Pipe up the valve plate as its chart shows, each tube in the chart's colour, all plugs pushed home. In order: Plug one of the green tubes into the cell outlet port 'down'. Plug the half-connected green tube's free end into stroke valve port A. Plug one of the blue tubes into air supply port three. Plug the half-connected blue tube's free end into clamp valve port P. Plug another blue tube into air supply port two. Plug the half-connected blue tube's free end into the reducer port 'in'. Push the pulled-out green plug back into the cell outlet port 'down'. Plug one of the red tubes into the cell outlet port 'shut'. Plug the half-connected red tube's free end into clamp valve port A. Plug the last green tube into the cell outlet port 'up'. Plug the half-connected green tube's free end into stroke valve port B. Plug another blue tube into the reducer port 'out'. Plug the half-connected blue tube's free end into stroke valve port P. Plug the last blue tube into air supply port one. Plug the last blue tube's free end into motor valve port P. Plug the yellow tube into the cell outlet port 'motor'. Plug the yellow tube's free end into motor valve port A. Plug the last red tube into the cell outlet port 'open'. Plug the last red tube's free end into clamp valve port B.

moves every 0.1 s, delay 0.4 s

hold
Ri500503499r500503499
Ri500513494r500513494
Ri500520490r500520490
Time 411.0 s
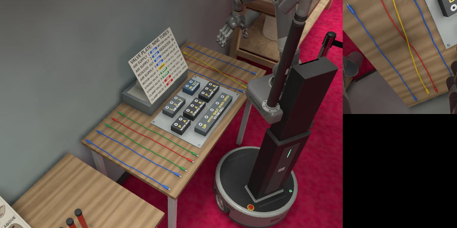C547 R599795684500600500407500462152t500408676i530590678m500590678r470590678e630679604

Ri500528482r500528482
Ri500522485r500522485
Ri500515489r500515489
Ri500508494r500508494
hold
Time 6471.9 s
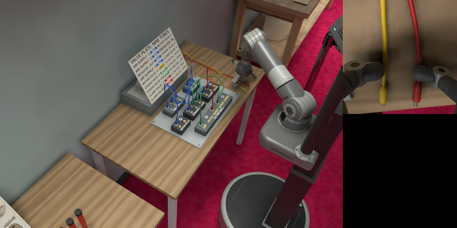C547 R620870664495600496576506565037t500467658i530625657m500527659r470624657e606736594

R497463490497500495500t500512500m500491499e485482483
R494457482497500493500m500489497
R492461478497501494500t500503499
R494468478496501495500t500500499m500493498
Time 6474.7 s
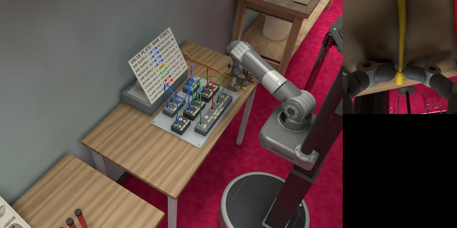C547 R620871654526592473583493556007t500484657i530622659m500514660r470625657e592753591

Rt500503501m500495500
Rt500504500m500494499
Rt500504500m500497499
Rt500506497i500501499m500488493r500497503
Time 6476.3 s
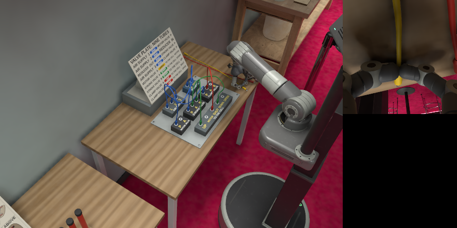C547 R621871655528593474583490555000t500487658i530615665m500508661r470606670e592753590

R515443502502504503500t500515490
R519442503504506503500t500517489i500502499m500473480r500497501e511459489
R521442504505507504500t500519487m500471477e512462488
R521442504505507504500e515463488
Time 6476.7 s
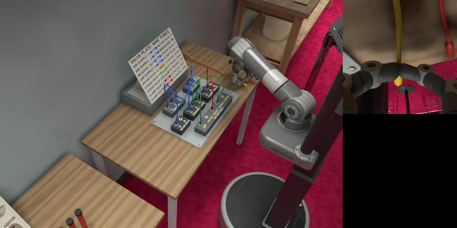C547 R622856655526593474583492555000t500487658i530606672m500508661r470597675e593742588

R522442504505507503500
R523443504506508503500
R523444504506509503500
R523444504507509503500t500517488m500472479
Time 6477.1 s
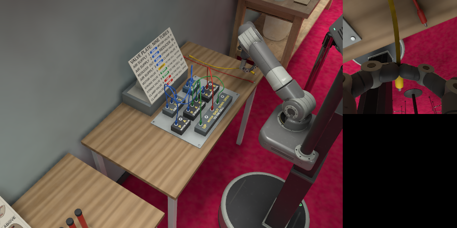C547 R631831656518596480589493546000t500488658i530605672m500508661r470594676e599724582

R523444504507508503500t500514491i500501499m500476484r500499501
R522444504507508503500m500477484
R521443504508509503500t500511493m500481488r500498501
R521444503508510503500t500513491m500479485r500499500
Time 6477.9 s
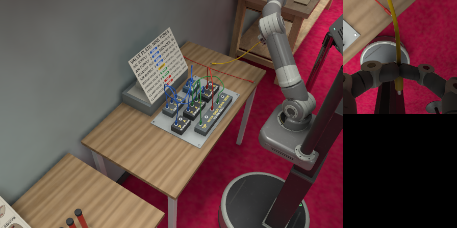C547 R651780660505600500598495519000t500487659i530602674m500508662r470592677e615698568

R476496478505506500500t500517488i500506496m500473480
R474501478505506500500t500518487m500471478
R476504478504505500500t500519486m500470476
R478508480504505500500
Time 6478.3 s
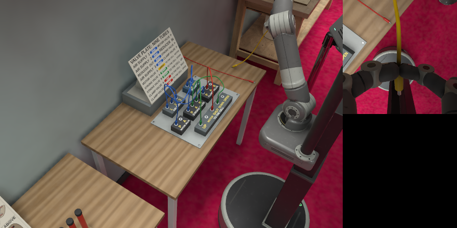C547 R650762654503599512600496505000t500487659i530602674m500508662r470593676e618687552

R477510482504505500500
R477509482504504500500
R478509481504505500500
R478510481504505499500e483503473
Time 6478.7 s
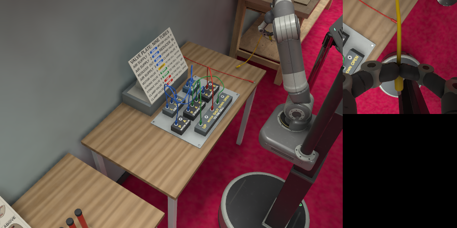C547 R639764645504598519600496496000t500487659i530603673m500508662r470594676e617682536

R478510482504505499500t500518488i500504497m500473479e468510473
R476509482505505500500t500519487m500470477e465514472
R472511478506506499500
R467515472506507499500
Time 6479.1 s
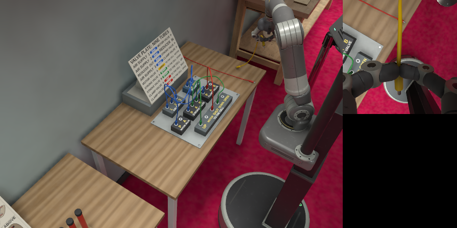C547 R629768637506597525599496489000t500487659i530603673m500508662r470594676e614681523

R461517468507508499500i500506496
R456518465508509498500m500470476
R455519463509510498500e463545443
R455520463509510497500e469551443
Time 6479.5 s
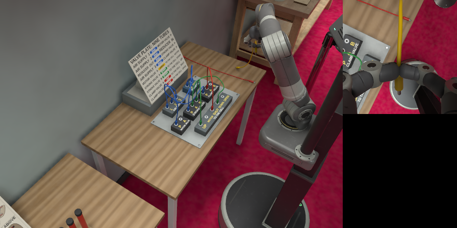C547 R617773627510594533598497479000t500488659i530601674m500508662r470594676e598689508

R455520463508509497500
R454520464508509497500
R455522464507509497500
R456525465507509497500
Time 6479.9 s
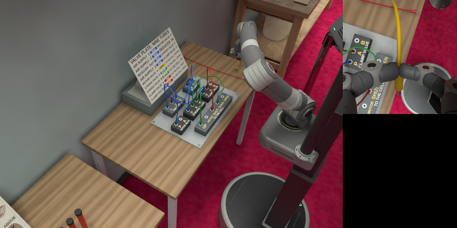C547 R597782611519588544593498464000t500488659i530602674m500508662r470594676e581709483

R459531468506509497500
R463538471506508496500
R469546476506508496500
R476553482505508496500e496554492
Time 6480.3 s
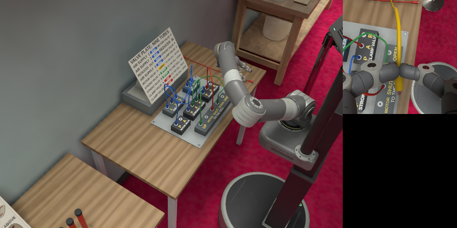C547 R577791596530581551587499451000t500488659i530602674m500508662r470594676e574737463

R484558489505507496500e496550499
R492560495505507496500
R497557498504507497500
R499551499502505498500
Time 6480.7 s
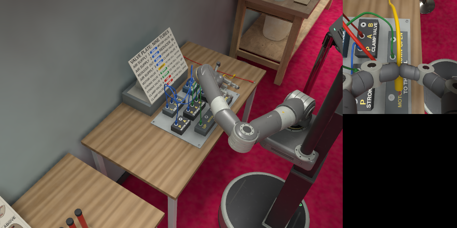C547 R563811585542573554580499440000t500488659i530602674m500508662r470594676e572764456

R500541500501503499500
R500529500
R500518500
R500508500500499500500
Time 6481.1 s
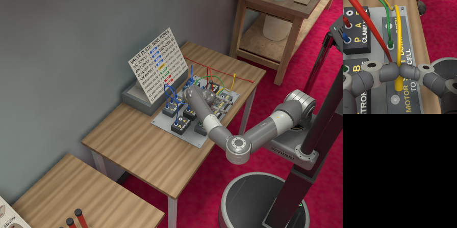C547 R561835583551566554573500432000t500488659i530602674m500508662r470594676e571784458

Rm500471477
Rt500515490i500504497m500475482r500498501
Rt500512493i500503498m500480487r500495502
Rt500510494i500504498m500483489r500497502
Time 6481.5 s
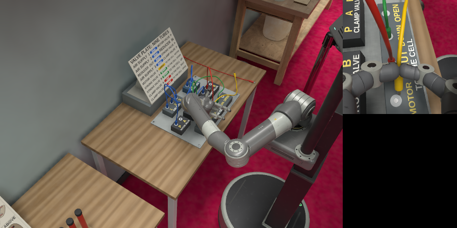C547 R561844583552566554572500431000t500488659i530602674m500508662r470594676e572790459

Ri500506497r500499500
Rr500502499
Rr500503499
Ri500502498
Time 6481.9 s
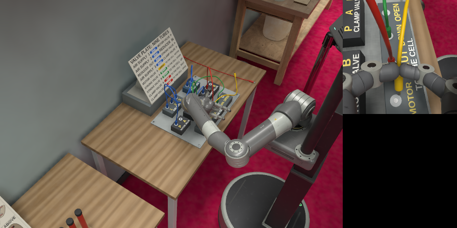C547 R561844583552566554573500431000t500487659i530601675m500508663r470591678e572789459

hold
hold
hold
hold
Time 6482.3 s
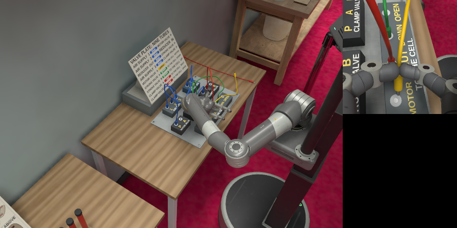C547 R561844583552566554573500431000t500487659i530605672m500508663r470594677e572789459

hold
hold
hold
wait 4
R497506499503500497500
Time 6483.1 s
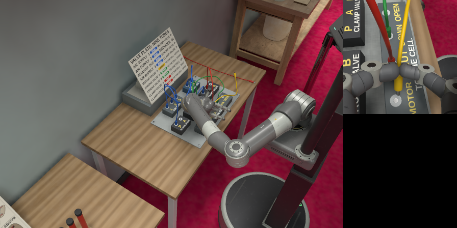C547 R561844583552566554573500431000t500487659i530601674m500508663r470594677e572789459

R494512497506500495500
R493514496505500496500t500511493i500507496m500481487
R496513497503500498500t500513492m500478485e501506500
R498511498i500506496m500479486e499497499
R498509498t500510494i500503498m500483489e498496501
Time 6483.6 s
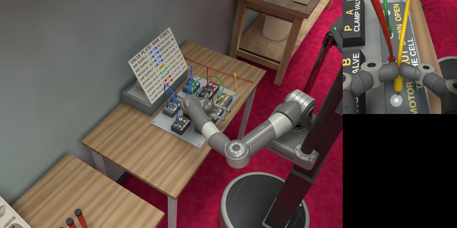C547 R560847583554562557572500431000t500487659i530601674m500508663r470594677e573794459

R498507498t500508495i500503498m500487491r500502499e499498501
R497507497t500505497i500507495m500490494r500507496
R495504494i500510493m500491494r500513493
R492499491i500511492r500515492
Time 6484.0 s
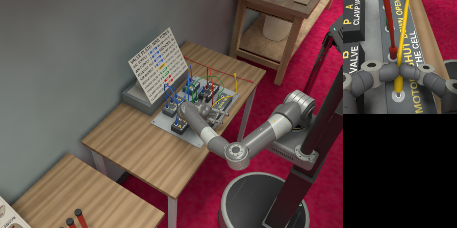C547 R558851582555559558572500431000t500487659i530605672m500508663r470594677e573794459

R491499490i500511492r500513492e503503497
R491501490i500509493r500509494e504506497
R492503490i500507494r500506496e503503497
R492504490i500505496r500505497e502502498
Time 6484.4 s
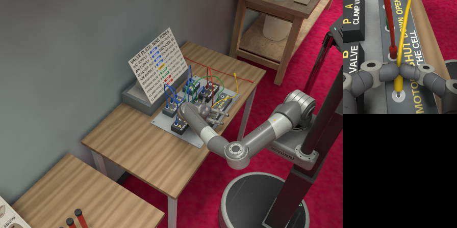C547 R558851581555559558572501431000t500487660i530610669m500507662r470605671e573793459

R492505490t500506496m500492495
R493506490t500507496m500491495
R493508490i500502498r500499501
R493509491t500508496m500490494
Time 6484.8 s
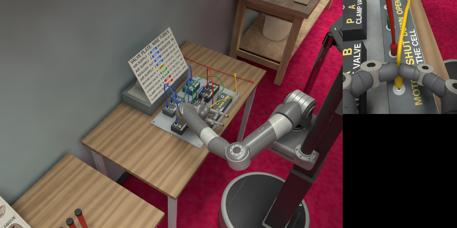C547 R556849579556559559572501431000t500487660i530615665m500507662r470615665e573795458

Rt500508495m500489493
Ri500501499m500488493
Rt500509495m500487493
Rm500486493
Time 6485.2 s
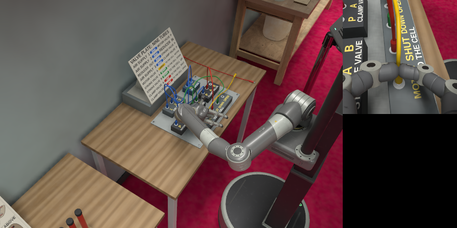C547 R554849577555558559572501431000t500487659i530617664m500507661r470616664e574795458

Rt500510495i500502498m500486492
Rm500485492r500499500
Rm500484491r500499501
Rt500511494i500504497r500498501
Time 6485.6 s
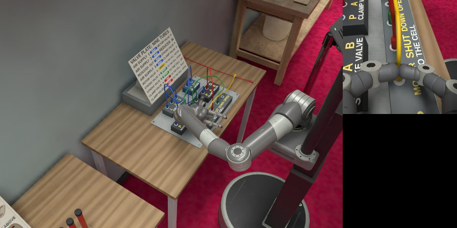C547 R554849577555558560573501431000t500487658i530614666m500507661r470615665e574795458

Ri500504497m500483490r500496503
Rt500512494m500482489r500498501
R500509499i500502498m500481489r500497502
R501511500t500512493m500481488
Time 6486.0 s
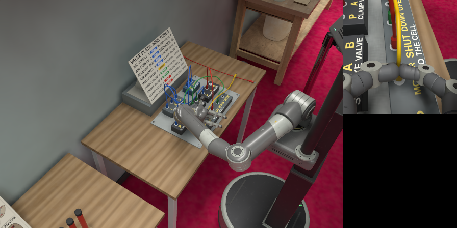C547 R554849577555558559573501431000t500487658i530612668m500507661r470615665e574795458

R501512500t500513493i500502499m500480487r500496502e498496501
R501514500m500479487e497496502
R500516499i500503497r500496502
R501517499t500514493i500501499m500478486r500496502
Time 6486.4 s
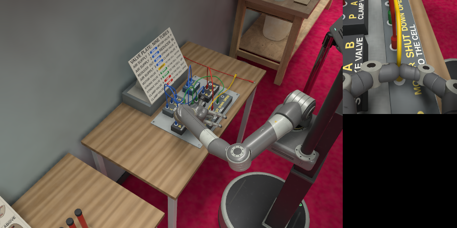C547 R554849577555558560573501431000t500487658i530611668m500508661r470611668e574795458

Ri500498501m500477486
Rt500514492i500494504m500476485r500497502
Rt500515492m500476484r500497502
Ri500494504m500475484
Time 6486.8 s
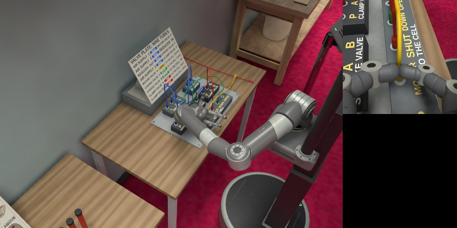C547 R553851576555559559573501431000t500488657i530613667m500508661r470606670e573793458

Rt500516491i500496502m500474483r500497501
R501510500i500496502r500498501
R501505501m500473482r500498501
R502502501t500515491i500499500m500476483r500501500
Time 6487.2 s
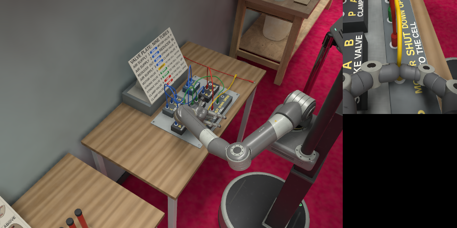C547 R553851576555559559573501431000t500488657i530607670m500508661r470603672e573793458

R502502501t500507495i500508495m500488491r500510495
Rt500496499i500516489m500504497r500519488
Rt500492500i500519487m500511499r500521485
Rt500490501i500514490m500511500r500513490
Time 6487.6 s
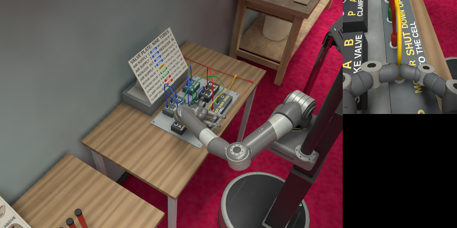C547 R553850576555559559573501431000t500488658i530603672m500508661r470601673e573793458

Rt500490502i500508494m500510502r500508493
Rt500492502m500504501
Rt500498501m500501500
Rt500501500m500499500
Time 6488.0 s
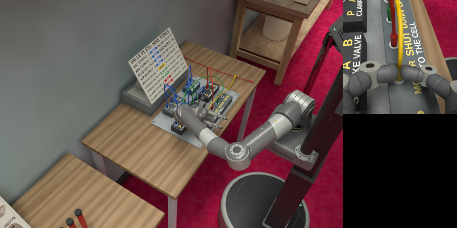C547 R554851577555559558572500431009t500484656i530622659m500516659r470621660e573793458

Rt500502500
hold
hold
R497491493
R497481486
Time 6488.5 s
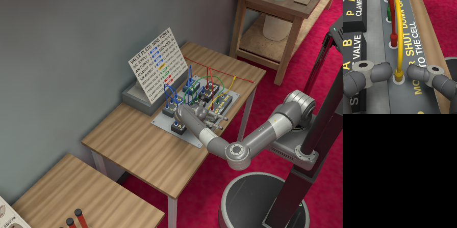C547 R554851577555560558572500431017t500479658i530624657m500519660r470625657e573793458

R505474479498500502500
R514470473495500505500
R520468471493500506500
R523469472493500506500
R519472474494499506500
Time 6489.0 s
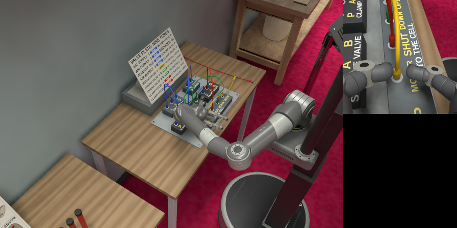C547 R554846574555559558572500431016t500479658i530625657m500519660r470625657e575789454

R514472474494498506500
R514481482496499504500
R510490492497499502500
R505495496
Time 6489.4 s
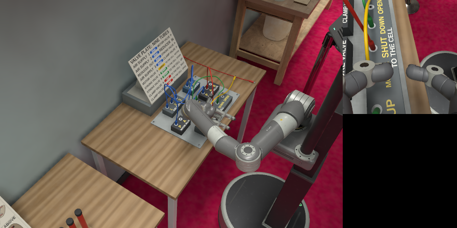C547 R563835563552567553571500430016t500479658i530625657m500519660r470625657e583775443

R502498499
R500500500500501500500
hold
hold
